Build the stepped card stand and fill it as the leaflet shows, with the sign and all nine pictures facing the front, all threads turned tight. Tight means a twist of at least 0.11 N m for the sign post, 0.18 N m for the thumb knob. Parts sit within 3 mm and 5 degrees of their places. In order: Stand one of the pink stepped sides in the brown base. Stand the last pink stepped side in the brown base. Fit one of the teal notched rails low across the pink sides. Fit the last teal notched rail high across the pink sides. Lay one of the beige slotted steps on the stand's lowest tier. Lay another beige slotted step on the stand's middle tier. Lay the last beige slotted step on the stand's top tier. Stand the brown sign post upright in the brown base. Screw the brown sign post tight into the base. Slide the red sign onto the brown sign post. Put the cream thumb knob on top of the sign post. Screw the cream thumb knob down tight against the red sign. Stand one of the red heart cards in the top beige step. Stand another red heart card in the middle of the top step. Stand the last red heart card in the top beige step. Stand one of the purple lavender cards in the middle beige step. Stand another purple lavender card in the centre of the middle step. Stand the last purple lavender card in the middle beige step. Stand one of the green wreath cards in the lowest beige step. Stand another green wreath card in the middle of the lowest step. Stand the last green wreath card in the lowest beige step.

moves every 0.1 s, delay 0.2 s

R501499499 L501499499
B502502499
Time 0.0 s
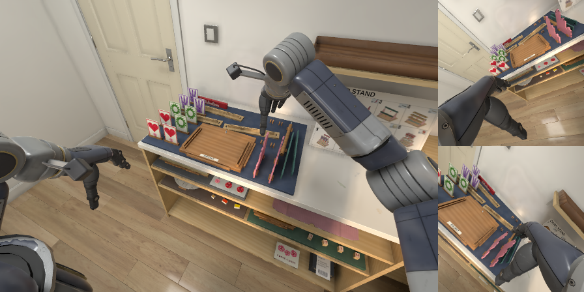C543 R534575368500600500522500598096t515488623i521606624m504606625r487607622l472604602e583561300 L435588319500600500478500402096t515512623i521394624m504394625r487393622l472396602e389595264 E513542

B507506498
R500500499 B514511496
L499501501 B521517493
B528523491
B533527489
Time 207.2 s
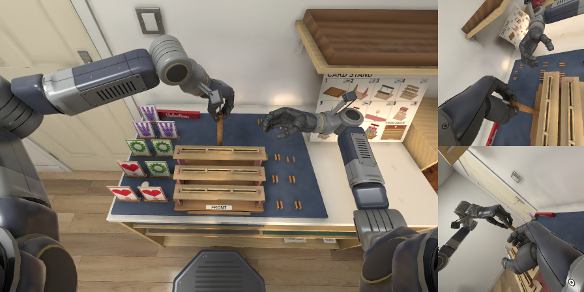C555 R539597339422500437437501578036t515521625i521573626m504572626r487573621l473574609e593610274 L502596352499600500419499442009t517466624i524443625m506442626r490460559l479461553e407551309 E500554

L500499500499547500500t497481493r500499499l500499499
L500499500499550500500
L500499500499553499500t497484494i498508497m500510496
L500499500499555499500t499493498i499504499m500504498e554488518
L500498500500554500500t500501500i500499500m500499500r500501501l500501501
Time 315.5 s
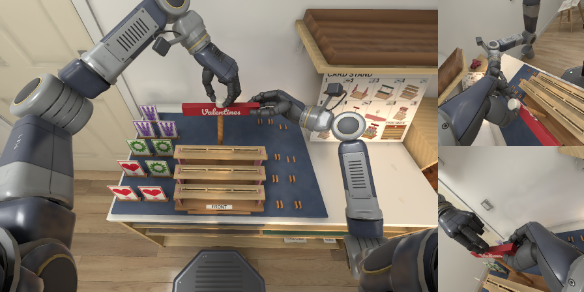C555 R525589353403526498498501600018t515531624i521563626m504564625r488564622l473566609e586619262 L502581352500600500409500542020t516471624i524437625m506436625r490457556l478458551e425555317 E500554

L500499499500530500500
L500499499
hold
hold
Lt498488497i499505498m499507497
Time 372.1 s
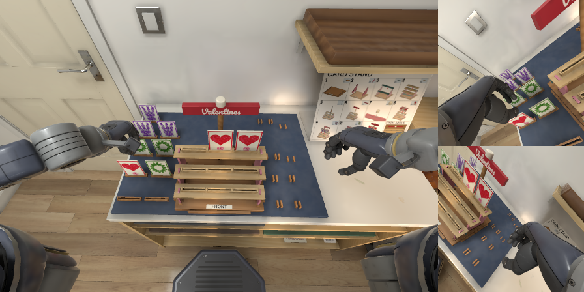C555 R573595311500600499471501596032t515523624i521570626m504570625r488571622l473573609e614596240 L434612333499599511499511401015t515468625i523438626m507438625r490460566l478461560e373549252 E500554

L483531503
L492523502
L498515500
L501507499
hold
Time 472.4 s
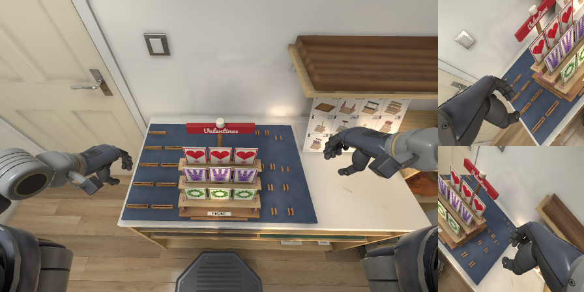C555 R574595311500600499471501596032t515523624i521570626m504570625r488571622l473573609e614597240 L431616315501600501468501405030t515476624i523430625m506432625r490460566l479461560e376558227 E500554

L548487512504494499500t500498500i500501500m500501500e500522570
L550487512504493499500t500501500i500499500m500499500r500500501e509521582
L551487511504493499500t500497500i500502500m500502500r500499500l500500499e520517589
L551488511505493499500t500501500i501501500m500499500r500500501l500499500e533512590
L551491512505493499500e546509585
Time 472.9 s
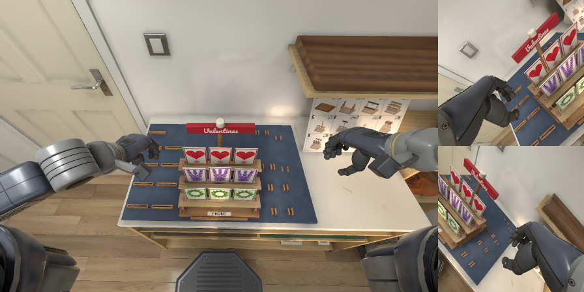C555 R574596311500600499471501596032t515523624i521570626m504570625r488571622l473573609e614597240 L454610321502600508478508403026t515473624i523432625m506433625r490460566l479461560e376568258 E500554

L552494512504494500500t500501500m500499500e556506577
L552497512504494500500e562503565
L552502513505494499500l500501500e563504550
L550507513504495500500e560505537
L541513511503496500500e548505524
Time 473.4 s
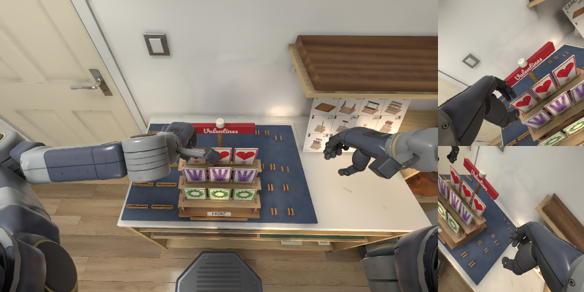C555 R573595311500600499471501596032t515523624i521570626m504570625r488571622l473573609e614597240 L482606329502599516491516402026t515474624i524433625m506433625r490460567l479460560e401573301 E500554

L529518510503497500500
L515520508
L504520504
L498516502
L498512502500500499500
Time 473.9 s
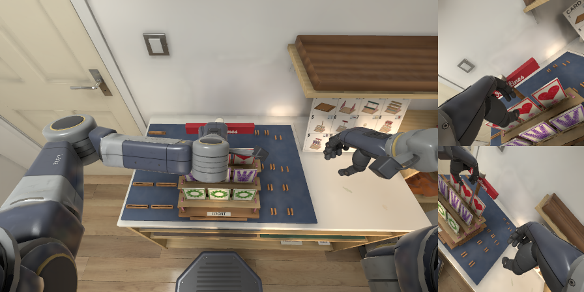C555 R573596311500600499471501596032t515523624i521570626m504570625r488571622l473573609e613597239 L501614336500598521498521402026t515474624i524433625m506433625r490460567l478461560e424576313 E500554

L499506500
L499501499
hold
Lt500497500i500504500m500504500
Lt500496500m500505500
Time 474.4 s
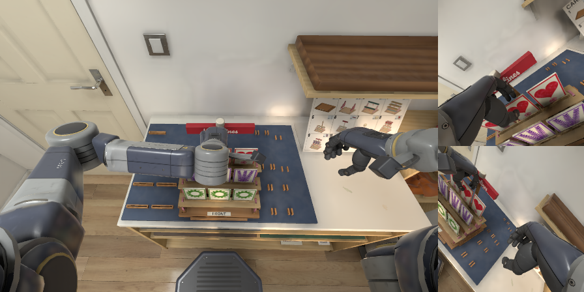C555 R573596311500600499471501596032t515523624i521570626m504570625r488571622l473573609e613597239 L502619337501598521498521402026t515474624i524433625m506433625r490460567l478461560e423579312 E500554

Lt500496500i499505500m500505500
Lt500496500i500505500m500505500
Li500505500m500505500
Lt500497500i500505500m500505500
Lt500497500i500505500m500505500
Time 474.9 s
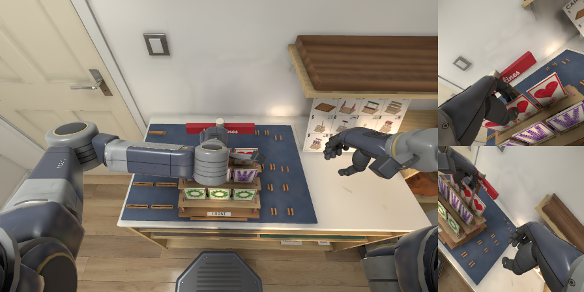C555 R573596311500600499471501596032t515523624i521570626m504570625r488571622l473573609e613597240 L502619337501598521498521402015t515469624i524439625m506439625r490460567l478461560e423579312 E500554

Lt500496500i500505500m500505500
Lt499496500i500505500m500505500
Lt499496500i500505500m500504500
Lt500498500
Lt501496499i499502499m500502499r500500499
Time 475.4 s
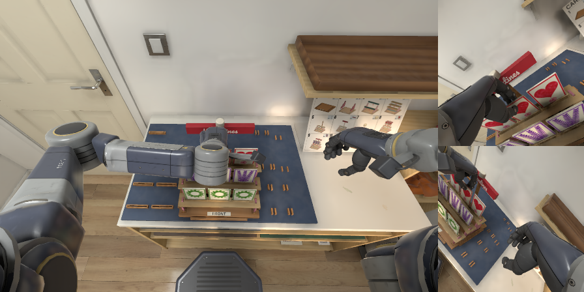C555 R573596311500600499471501596032t515523624i521570626m504570625r488571622l473573609e613597240 L502619337501598521498521402002t515464624i524447626m507447625r490460567l478461560e423579312 E500554

Lt501492497i498503498m499503498r500500497l501499498
Lt501488496i498505497m499505497
Lt501490496r500500497l501499497
Lt501489497i499506498m500506497r500500497
Lr500500497l500500498
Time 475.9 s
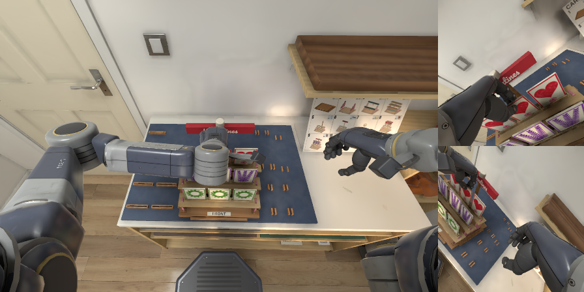C555 R573596311500600499471501596032t515523624i521570626m504570625r488571622l473573609e613597240 L502619337501598521498521402000t515462624i523448625m506448625r490460564l479461558e423579312 E500554

Lr500500497l500500498
hold
Lr500499497l500499498
hold
Lr500499497l500499498
hold
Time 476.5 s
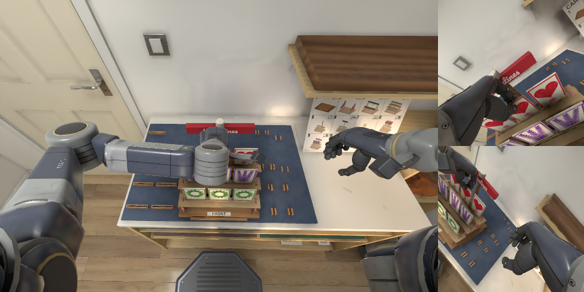C555 R573596311500600499471501596032t515523624i521570626m504570625r488571622l473573609e613597240 L502619337501598521498521402000t515462624i524448625m507448625r490459559l479459554e423579312 E500554

hold
Lr499499499l500499499
hold
L499499500
L498499500
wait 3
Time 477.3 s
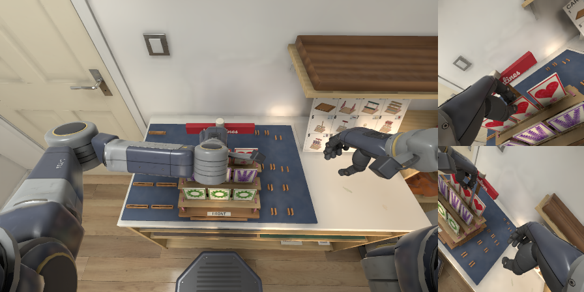C555 R573596311500600499471501596032t515523624i521570626m504570625r488571622l473573609e613597240 L501619337501598521498521402000t515462624i524448625m507448625r490458556l478458551e423579312 E500554

Lt501495498i499503499m499503499
Lt499500500i500501500m500501500
Lt500501500i500499500m500499500
Lt500502500i500497500m500497500
Lt500503500i501494501m500496500
Lt500506500i500492500m500492500r500501502l500501501
Lt500503500r501503503l501503503
Li499497499r500501506l500501503
Lt500499500m500499500r500500504l501502503
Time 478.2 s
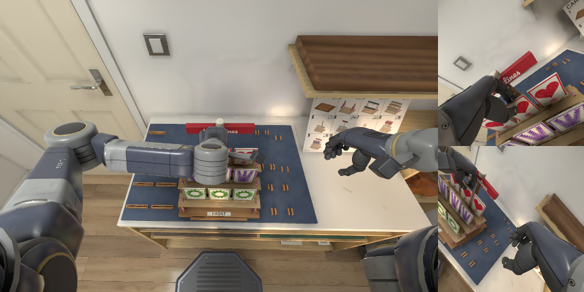C555 R573596311500600499471501596032t515523624i521570626m504570625r488571622l473573609e613597240 L501619337501598521498521402009t515467625i525442626m507443626r490458557l478458552e423579312 E500554

Lr500500503l501501505
Lr500500502
Lr500500502
Lr500500502
Lr500500502l500500501
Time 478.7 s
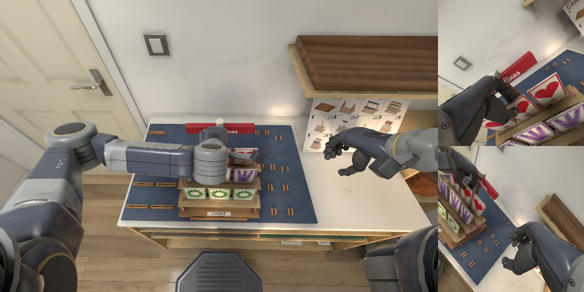C555 R573596311500600499471501596032t515523624i521570626m504570625r488571622l473573609e613597240 L501619337501598521498521402013t515468624i524439625m507439626r490460563l479461558e423579312 E500554

hold
L499497498
L499491498
L499483495t500506500i500493500m500494500e502491504
L499475490e505488506
L500482480i500495500e508494505
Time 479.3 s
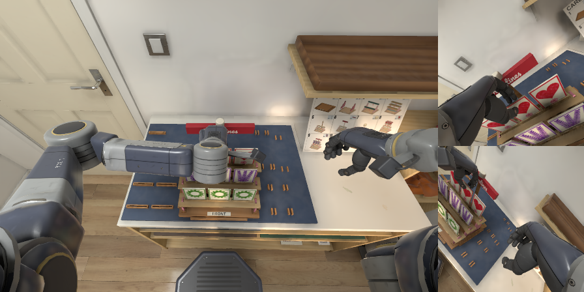C555 R573596311500600499471501596032t515523624i521570626m504570625r488571622l473573609e613597239 L501617337501598521498521402014t515468624i524439625m507439626r490460566l479461560e423579312 E500554

L499502467e510506501
L499521466e508514498
L499532478e504516495
L498533491e499514494
L498526499e496509495
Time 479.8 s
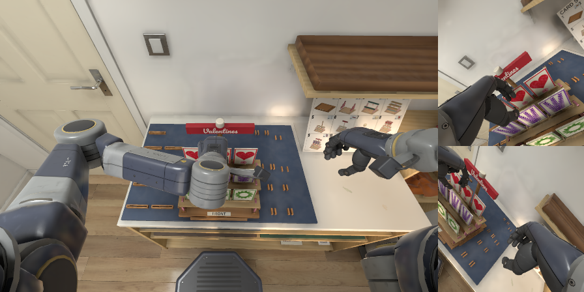C555 R573596311500600499471501596032t515523624i521570626m504570625r488571622l473573609e613597240 L501617324501598521498521402025t515473624i524433625m507433626r490460566l479461560e427579313 E500554

L499519503
L499514503
L499509501
L499503499
hold
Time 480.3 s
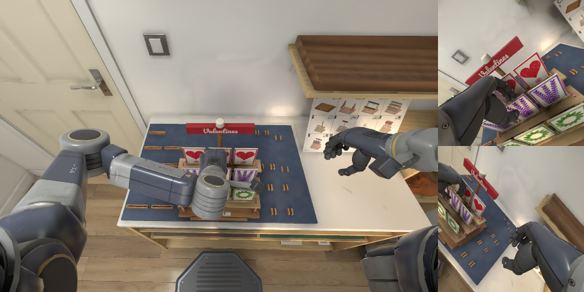C555 R573596311500600499471501596032t515523624i521570626m504570625r488571622l473573609e613597240 L501629324501598521498521402025t515473624i524433625m507433626r490460566l479461560e426584311 E500554

L499500499
Lt500494500i500505500m499506500
hold
Lt500495500i500505500m500506499
Lt500495500i500505500m500506499
Lt500496500i500505500m500505500
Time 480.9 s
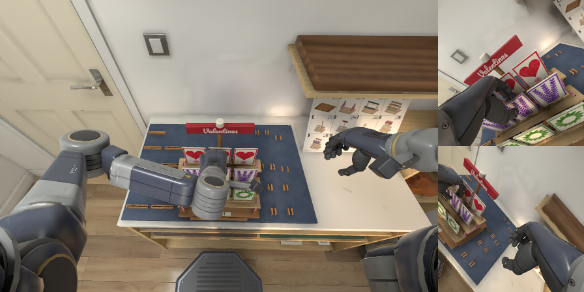C555 R573596311500600499471501596032t515523624i521570626m504570625r488571622l473573609e613597240 L501630324501598521498521402016t515468625i524437625m506438626r490460566l479461560e425584310 E500554

Lt500495500i500505500m500505500
Lt500495500i500505500m500505500
Lt500495500i500505500m500505500
Li500506500m500502500
Lt500496499i499501500m500502499
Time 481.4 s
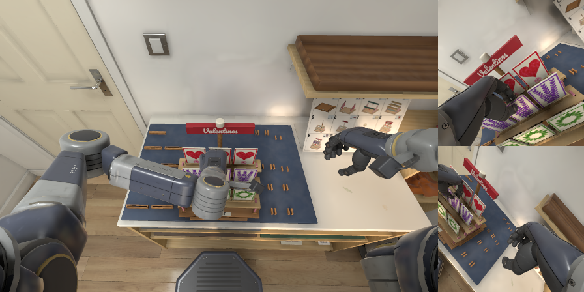C555 R573596311500600499471501596032t515523624i521570626m504570625r488571622l473573609e613597240 L501630324501598521498521402002t515462625i524445626m506446626r490460566l479461560e425584310 E500554

Lt501492497i499502498m500503498r500500499l500500498
Lt501488495i498504497m500505497r500500497l501500497
Lm499506497
Lt501489496i499506498m499507497r500500497l501499497
Lr500500497
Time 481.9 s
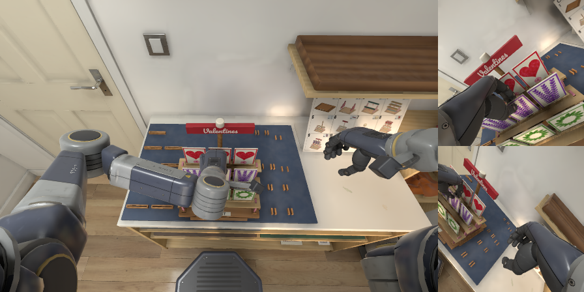C555 R573596311500600499471501596032t515523624i521570626m504570625r488571622l473573609e613597240 L501630324501598521498521402000t515460624i523446625m507446625r490460563l479461557e425584310 E500554

Ll500500498
Lr500500497l500500498
hold
Li499505498r500499497l500499498
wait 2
Lr500499499l500499499
hold
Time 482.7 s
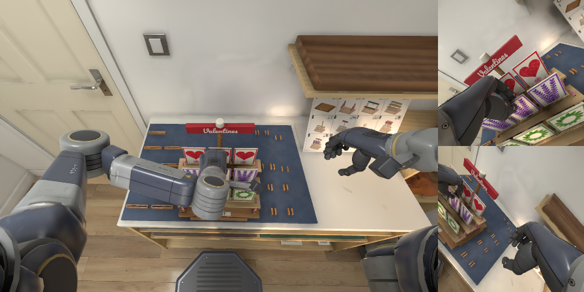C555 R573596311500600499471501596032t515523624i521570626m504570625r488571622l473573609e613597240 L501630324501598521498521402000t515460624i524446625m506447625r490459557l478459552e425584310 E500554

hold
Lt501494498i499502499m500503498
Lt500499500i500501500m500501500
Lt500501500i500499500m500499500
Lt500503500i500497500m500497500
Lt500503500i500496500m500496500
Lt500505500i500495500m500494500r500501502l500501502
Lr500503503l501502503
Lt500502500r500501506l501502506
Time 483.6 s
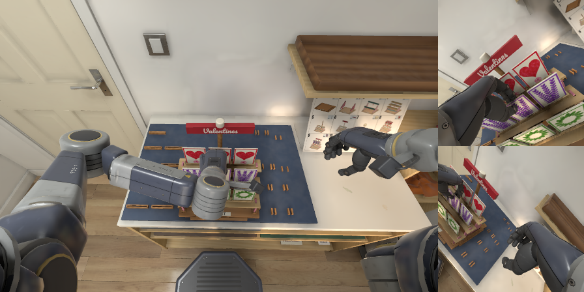C555 R573596311500600499471501596032t515523624i521570626m504570625r488571622l473573609e613597240 L501630324501598521498521402005t515464624i524443625m506444626r490459557l478459551e425584310 E500554

Li500499500r500500504
Lr500500503
Lr500500502l500500502
Lr500500502
hold
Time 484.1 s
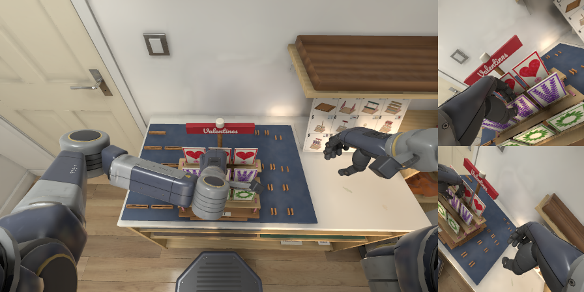C555 R573596311500600499471501596032t515523624i521570626m504570625r488571622l473573609e613597240 L501630324501598521498521402013t515467624i524440625m506439626r491460563l479461558e425584310 E500554

Lr500500502l500500501
Lr499499501
L499496499
L499491498
L499483497t500508500i500492500m500492500
L498473497t500512500i500488500m500489500e502490505
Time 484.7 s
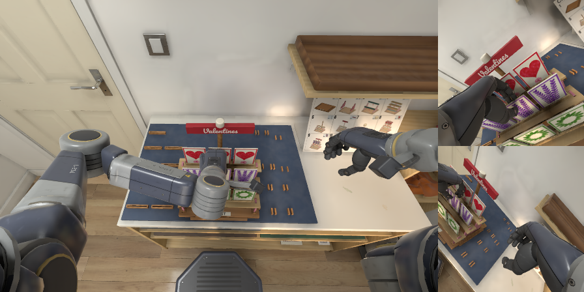C555 R573596311500600499471501596032t515523624i521570626m504570625r488571622l473573609e613597240 L501629324501598521498521402013t515467624i524440625m506439626r490460566l479461560e425584311 E500554

L491466497500501500500e495485504
L480462497499502500500e480482500
L467468499497504500500e461482489
L455480501497505500500e441485474
L448491502497505500500e431489457
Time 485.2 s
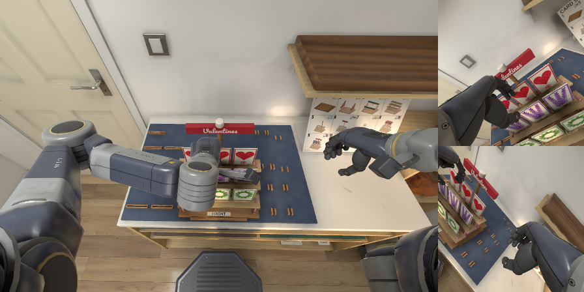C555 R573596311500600499471501596032t515523624i521570626m504570625r488571622l473573609e613597239 L495612323501598520496520402036t515479624i524428625m506428626r490460566l479461560e422578312 E500554

L446499502496506501500e430488442
L447503501495507501500e436486430
L448505500495507500500e446484421
L448506498496506500500e459481418
L448507495496506501500e472477420
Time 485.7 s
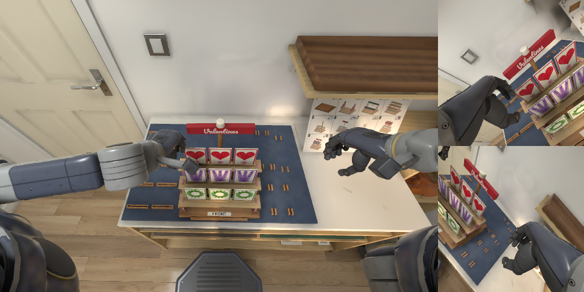C555 R574596311500600499471501596032t515523624i521570626m504570625r488571622l473573609e614597239 L468610324502599512484512402036t515479624i524428625m506428626r490460566l479461560e387571286 E500554

L449508491496507501500e483474422
L450510487496506501500e493473429
L455509484497505501500e501472441
L462506483497505501500
L471503486498504501500
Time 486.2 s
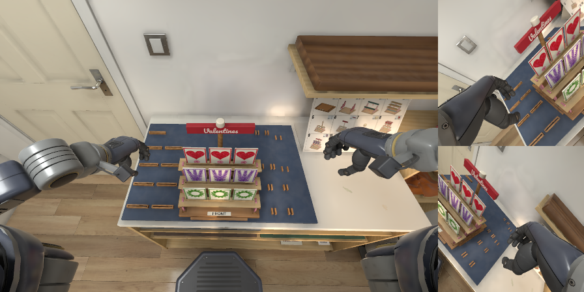C555 R574596311500600499471501596032t515523624i521570626m504570625r488571622l473573609e614597240 L440615320501600504473504404036t515479624i524428625m506428626r490460566l479461560e373558244 E500554

L482502490499503501500
L491501493
hold
hold
L500500499
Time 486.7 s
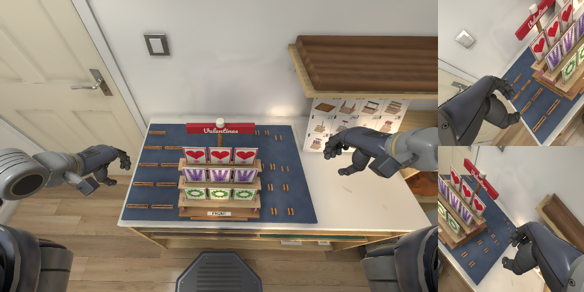C555 R574595311500600499471501596032t515523624i521570626m504570625r488571622l473573609e614597240 L428616314500600501467501405036t515479624i524428625m506428626r490460566l479461560e376548227 E500554

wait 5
L501500498
hold
hold
hold
L506498501t500495500i500505500m500505500
L513496503
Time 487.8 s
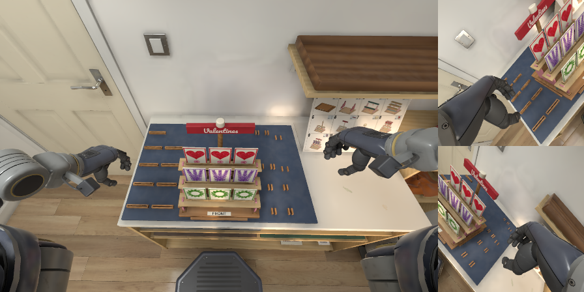C555 R574595311500600499471501596032t515523624i521570626m504570625r488571622l473573609e614597240 L429617314500600501467501406036t515479624i524428625m506428626r490460566l479461560e376548226 E500554

L523494506501499499500t500498500i499500500m500501500
L532492509502497499500t501494499i499502500m500503499l500500499
L542490511502495499500t500499500i500501500m500501500l501500500e494521552
L548488512503494499500e499521568
L551487512505493499500m500499500
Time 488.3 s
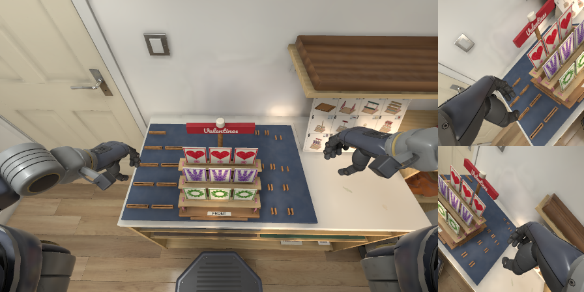C555 R574595311500600499471501596032t515523624i521570626m504570625r488571622l473573609e614597240 L438614317501600502469502405027t515474624i523431625m506432625r490460566l479461559e374553236 E500554

L551486511505492499500
L551487511505492499500e532514588
L551490511505492499500e546509585
L552494512505493499500e557508576
L553496512505493500500e564505567
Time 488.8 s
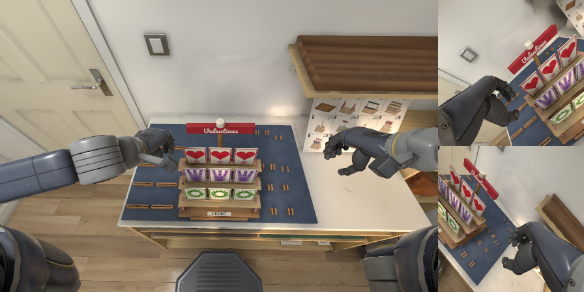C555 R574595311500600499471501596032t515523624i521570626m504570625r488571622l473573609e614597240 L465608324502599510482510402026t515474624i524432625m506433625r490460566l479461560e382563279 E500554

L552500512505494500500e566504553
L550505512504495500500e562506538
L540513511503496500500e549509523
L528520510503497499500e533511511
L514522508e515510503
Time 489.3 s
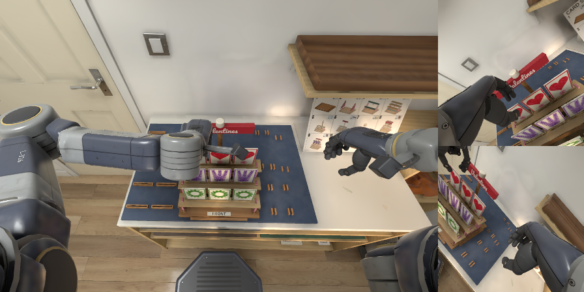C555 R573596311500600499471501596032t515523624i521570626m504570625r488571622l473573609e613597240 L494607332501598519495519402026t515474624i524432625m506433625r490460566l479461560e415567312 E500554

L503520505
L498516502500500500500
L498512501
L500506500
hold
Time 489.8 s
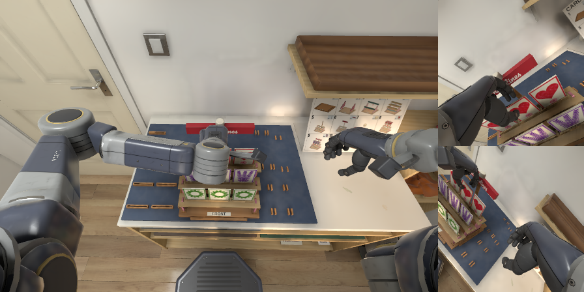C555 R573596311500600499471501596032t515523624i521570626m504570625r488571622l473573609e613597239 L502618337501598521498521402026t515474624i524432625m506433625r490460566l479461560e424572314 E500554

L499500499
Lt500495500i500504500m500504500
Lm500505500
Lt500495500i500505500m500505500
Lt500495500i500505500m500505500
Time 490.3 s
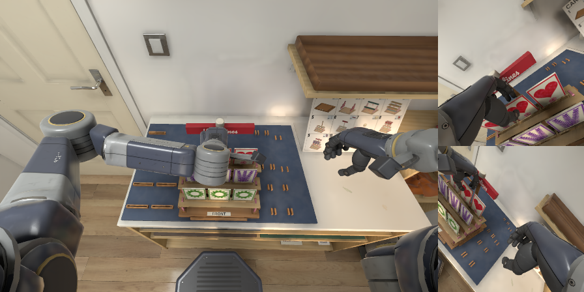C555 R573596311500600499471501596032t515523624i521570626m504570625r488571622l473573609e613597239 L502620337500598521498521402024t515473625i524433625m506433625r490460566l479461560e423573314 E500554

Lt500495500i500505500m500505500
Lt500495500i500505500m500505500
Lt500495500i500505500m500505500
Lt500495500i500505500m500505500
Lt500495500i500505500m500505500
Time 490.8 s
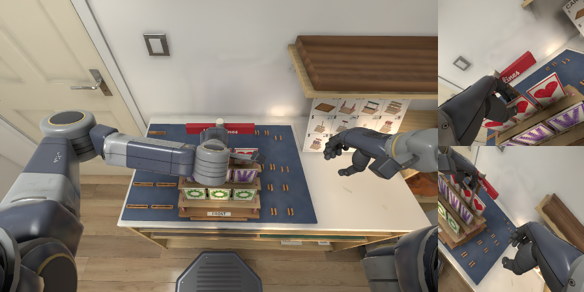C555 R573596311500600499471501596032t515523624i521570626m504570625r488571622l473573609e613597239 L502620337500598521498521402008t515464625i524441625m506442625r490460566l479461560e423573314 E500554

Lt500498500i500504500m500503500
Lt500495498i499502499m500502498
Lt501490496i499503498m499504497r500500497l500500498
Lt501487495i499504498m499505497l500500497
Lt501489496r500500497
